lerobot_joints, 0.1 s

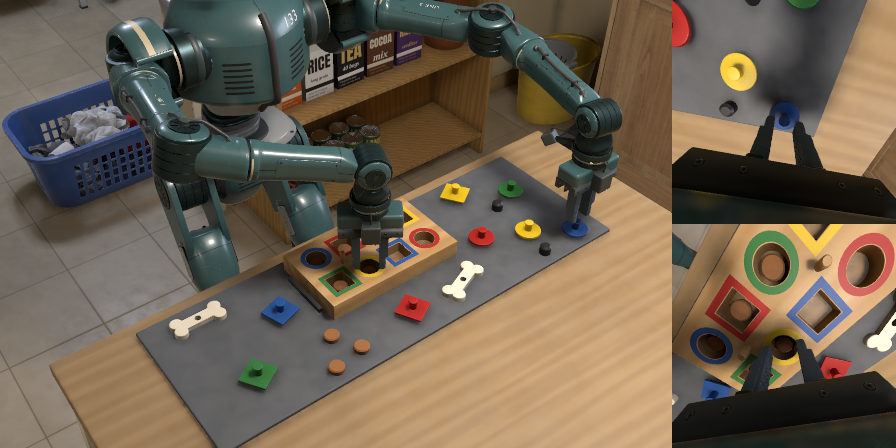R joints 96 14 -105 83 -82 77 -79, 487 -24 58, 0 0 -100, 57 82 0, 34. L joints 91 36 -102 45 99 -82 8, 610 374 58, 0 0 -100, 0 100 0, 27. Torso joints 399. Base. Camera 1353 -683 1073, -63 43 -65, 57 82 -2
{"right_j1.pos": 95.9, "right_j2.pos": 14.3, "right_j3.pos": -105.3, "right_j4.pos": 82.9, "right_j5.pos": -82.3, "right_j6.pos": 77.0, "right_j7.pos": -78.5, "right_grip.pos": 31, "left_j1.pos": 90.7, "left_j2.pos": 36.1, "left_j3.pos": -102.0, "left_j4.pos": 44.8, "left_j5.pos": 98.7, "left_j6.pos": -82.2, "left_j7.pos": 8.0, "left_grip.pos": 24, "t1.pos": 399.3, "forward.pos": 0.0, "left.pos": 0.0, "turn_left.pos": 0.0}

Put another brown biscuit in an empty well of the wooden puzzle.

{"right_j1.pos": 97.2, "right_j2.pos": 14.9, "right_j3.pos": -104.4, "right_j4.pos": 82.9, "right_j5.pos": -81.3, "right_j6.pos": 78.4, "right_j7.pos": -79.3, "right_grip.pos": 31, "left_j1.pos": 90.7, "left_j2.pos": 36.2, "left_j3.pos": -102.0, "left_j4.pos": 44.8, "left_j5.pos": 98.7, "left_j6.pos": -82.2, "left_j7.pos": 8.1, "left_grip.pos": 24, "t1.pos": 399.3, "forward.pos": 0.0, "left.pos": -0.2, "turn_left.pos": 0.0}
